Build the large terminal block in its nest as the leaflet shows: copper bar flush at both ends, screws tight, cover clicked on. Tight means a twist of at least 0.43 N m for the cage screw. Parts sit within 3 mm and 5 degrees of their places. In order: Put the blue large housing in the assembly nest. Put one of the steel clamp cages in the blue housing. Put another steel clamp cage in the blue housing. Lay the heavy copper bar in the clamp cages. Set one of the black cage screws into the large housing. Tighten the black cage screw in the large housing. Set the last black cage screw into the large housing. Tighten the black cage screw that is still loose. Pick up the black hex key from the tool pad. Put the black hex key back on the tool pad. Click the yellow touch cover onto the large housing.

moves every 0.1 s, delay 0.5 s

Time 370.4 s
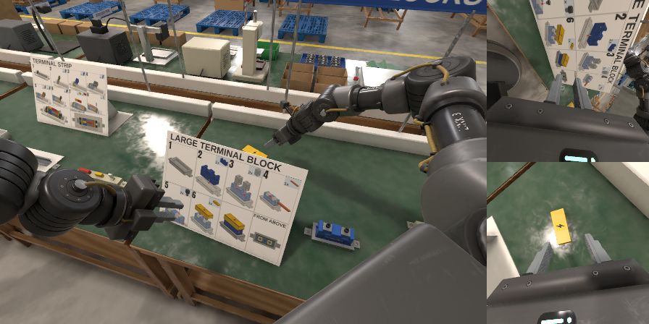C546 R530645418457581540569500572063e596555352 L466609319548577542557436551022e374552269 E471546

hold
hold
hold
hold
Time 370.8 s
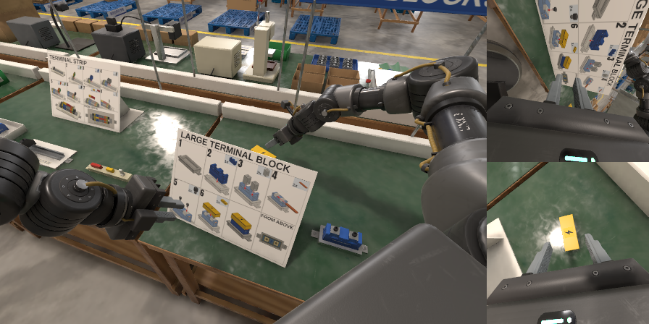C546 R531645418457581540569500572063e597555351 L466609319548577542557436551022e374552270 E471546

R497508502499500499500
R494516504498500497500
R492522506497500496500
R492524506497500497500
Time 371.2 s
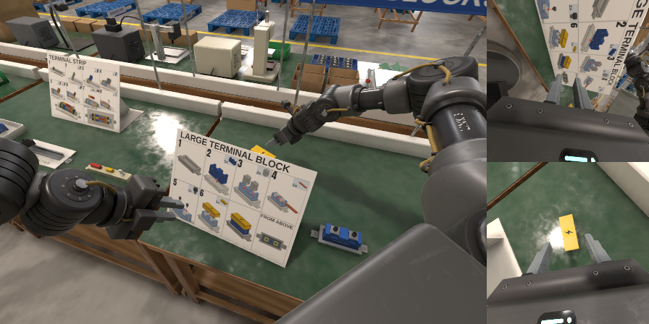C546 R531645418457581540569500572063e597555351 L466609319549577542558436550022e374552270 E471546

R495521503498500498500
R499516501
R501508500
hold
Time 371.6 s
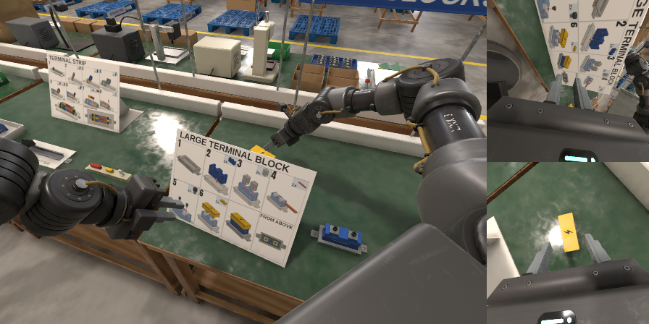C546 R529649419459583539569500573063e593557352 L466609319549577542558436550022e374552270 E471546

hold
hold
hold
hold
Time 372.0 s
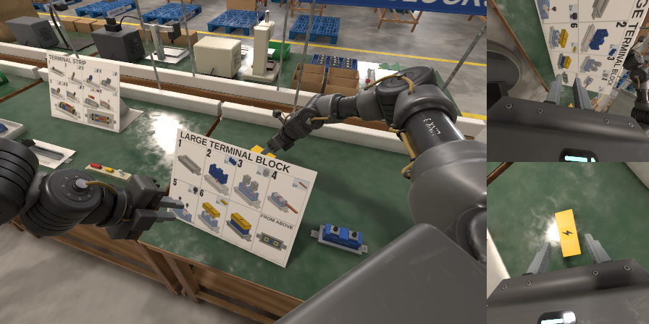C546 R527658420461585536569500573063e586562355 L466609319549577542558436550022e374552270 E471546

R496507503
R492515506
R489521509
R489521510
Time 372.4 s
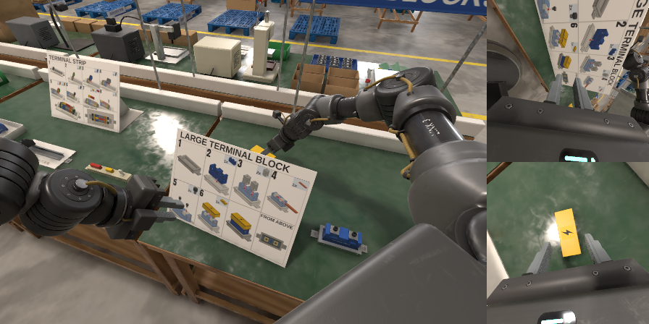C546 R527658420461585536569500573063e586562355 L466609319549577542558436550022e374552270 E471546

R491519508
R494514506500500500467
R497507503
R499501501
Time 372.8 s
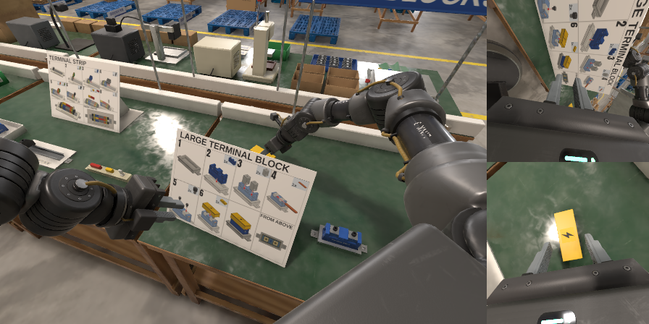C546 R524663423461585536569500573063e580567356 L466609319549577542558436550022e374552270 E471546

hold
hold
hold
hold
